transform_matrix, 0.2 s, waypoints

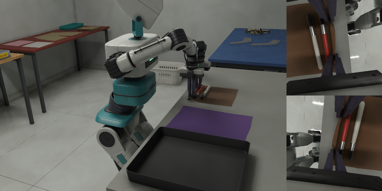R 334 133 13, 0 1 -100, 100 -7 0, 8. L 348 274 13, 0 0 -100, -100 7 0, 10. Base. Camera 638 -1414 661, -34 86 -38, 94 35 -4
right matrix: 0.075 0.997 -0.003 0.334 0.997 -0.075 0.006 0.133 0.006 -0.003 -1.000 0.013; gripper: 0.008
left matrix: -0.073 -0.997 0.004 0.348 -0.997 0.073 -0.003 0.274 0.002 -0.004 -1.000 0.013; gripper: 0.010
base: 0.000 0.000 0.000

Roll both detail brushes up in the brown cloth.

right matrix: 0.075 0.997 -0.005 0.338 0.997 -0.075 0.000 0.132 -0.001 -0.005 -1.000 0.009; gripper: 0.007
left matrix: -0.073 -0.997 0.004 0.352 -0.997 0.073 -0.003 0.274 0.002 -0.004 -1.000 0.010; gripper: 0.005
